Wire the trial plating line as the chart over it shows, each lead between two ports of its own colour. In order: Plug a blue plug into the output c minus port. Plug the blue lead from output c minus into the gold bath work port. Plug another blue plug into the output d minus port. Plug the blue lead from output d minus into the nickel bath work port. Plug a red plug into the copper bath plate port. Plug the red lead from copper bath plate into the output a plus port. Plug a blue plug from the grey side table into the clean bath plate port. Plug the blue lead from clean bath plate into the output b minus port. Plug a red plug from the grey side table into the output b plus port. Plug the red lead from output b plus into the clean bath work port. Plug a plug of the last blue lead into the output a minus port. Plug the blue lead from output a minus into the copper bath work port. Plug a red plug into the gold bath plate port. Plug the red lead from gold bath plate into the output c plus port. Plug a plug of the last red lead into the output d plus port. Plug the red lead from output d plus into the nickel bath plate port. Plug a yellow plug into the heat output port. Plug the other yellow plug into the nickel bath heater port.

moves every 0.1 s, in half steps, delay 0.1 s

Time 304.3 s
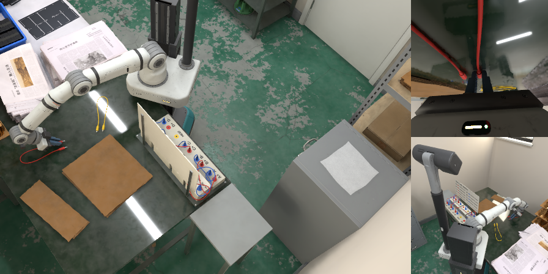C560 R357972497559576527459500591011e390885530

R500472500
R500466500
R500466500
R500470500
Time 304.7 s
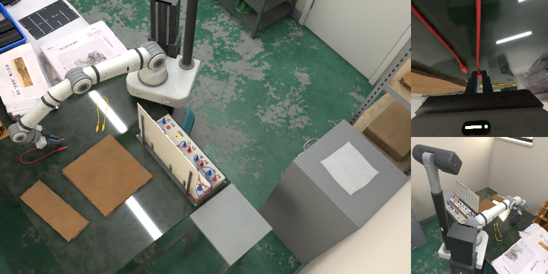C560 R356965497559576527459500591011e390880530

R501482502
hold
hold
hold
R502490499
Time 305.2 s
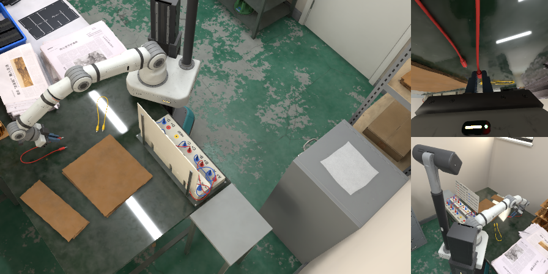C560 R357963497559576527459500591011e391878530

R504476498
R506458495499500503500
R508448494498500505500
R510440493497500508500
